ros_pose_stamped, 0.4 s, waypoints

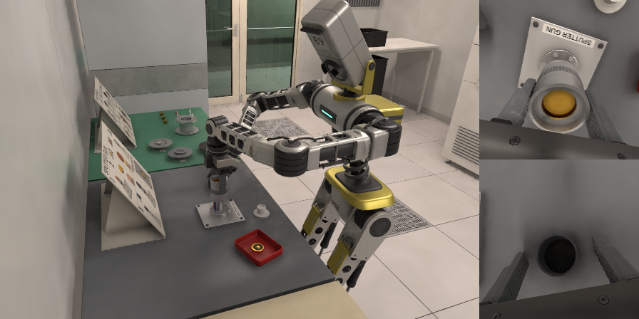R 467 -177 28, 54 12 -83, 22 -98 0, 81. L 487 12 120, 0 0 -100, -16 99 0, 58. Base. Camera 680 1051 740, -22 -87 -45, -97 24 0
right_pose: {position: {x: 0.4673, y: -0.1775, z: 0.0278}, orientation: {x: -0.951, y: -0.107, z: -0.289, w: 0.031}}
right_gripper: {position: 0.0811}
left_pose: {position: {x: 0.4872, y: 0.0123, z: 0.1199}, orientation: {x: -0.080, y: 0.997, z: 0.000, w: 0.001}}
left_gripper: {position: 0.0577}
base: {forward: 0.0000, left: 0.0000, turn_left: 0.000}

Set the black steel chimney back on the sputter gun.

right_pose: {position: {x: 0.4672, y: -0.1769, z: 0.0284}, orientation: {x: -0.951, y: -0.107, z: -0.289, w: 0.031}}
right_gripper: {position: 0.0404}
left_pose: {position: {x: 0.4870, y: 0.0132, z: 0.1199}, orientation: {x: -0.076, y: 0.997, z: 0.000, w: 0.001}}
left_gripper: {position: 0.0475}
base: {forward: -0.0002, left: 0.0001, turn_left: 0.000}
